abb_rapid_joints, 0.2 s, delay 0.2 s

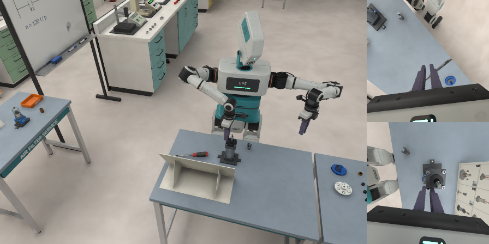R joints 121 18 -120 107 -65 65 0, 401 -61 163, 0 0 -100, 97 -26 0, 14. L joints 99 76 -76 114 -79 109 -89, 374 370 258, 1 0 -100, -78 63 -1, 14. Torso joints 370. Base. Camera 1636 -54 1348, -74 -17 -65, -20 98 -3
T_ROB_R: MoveAbsJ [120.9,18.5,-119.9,106.9,-65.3,65.4,0.1], vmax, fine, tool0;
T_ROB_R: g_MoveTo 13.9;
T_ROB_L: MoveAbsJ [98.6,75.7,-76.2,113.6,-79.1,109.0,-88.7], vmax, fine, tool0;
T_ROB_L: g_MoveTo 14.2;
Set_torso [369.7];
Set_base [0.0,0.0,0.0];

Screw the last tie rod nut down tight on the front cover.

T_ROB_R: MoveAbsJ [119.9,18.9,-118.9,106.6,-66.1,66.4,-4.4], vmax, fine, tool0;
T_ROB_R: g_MoveTo 0.0;
T_ROB_L: MoveAbsJ [98.6,75.6,-76.2,113.5,-79.1,109.0,-88.7], vmax, fine, tool0;
